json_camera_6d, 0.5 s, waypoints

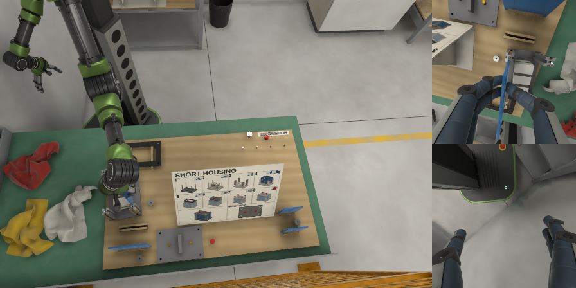R -903 -347 1505, -7 41 91, -49 78 -39, 126, tips 0 -75 146, 12 74 147, -12 74 147. L -327 174 1004, 5 36 93, -98 21 -3, 0, tips 0 9 144, 12 -8 146, -12 -8 147. Base. Camera 2075, 7 -41 -91
{"right": {"position": [-0.903, -0.347, 1.505], "rotation": [0.869, 0.472, -0.149, -0.491, 0.780, -0.387], "gripper": 0.126, "thumb": [0.000, -0.075, 0.146], "index": [0.012, 0.074, 0.147], "middle": [-0.012, 0.074, 0.147]}, "left": {"position": [-0.327, 0.174, 1.004], "rotation": [0.202, 0.912, -0.357, -0.978, 0.206, -0.029], "gripper": 0.000, "thumb": [0.000, 0.009, 0.144], "index": [0.012, -0.008, 0.146], "middle": [-0.012, -0.008, 0.147]}, "base": [0.000, 0.000, 0.000]}

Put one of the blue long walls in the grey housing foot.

{"right": {"position": [-0.903, -0.347, 1.505], "rotation": [0.869, 0.472, -0.150, -0.491, 0.780, -0.387], "gripper": 0.126, "thumb": [0.000, -0.075, 0.146], "index": [0.012, 0.074, 0.147], "middle": [-0.012, 0.074, 0.147]}, "left": {"position": [-0.332, 0.204, 1.072], "rotation": [0.202, 0.913, -0.356, -0.978, 0.205, -0.028], "gripper": 0.000, "thumb": [0.000, -0.016, 0.130], "index": [0.012, 0.016, 0.133], "middle": [-0.012, 0.018, 0.132]}, "base": [0.000, 0.000, 0.000]}
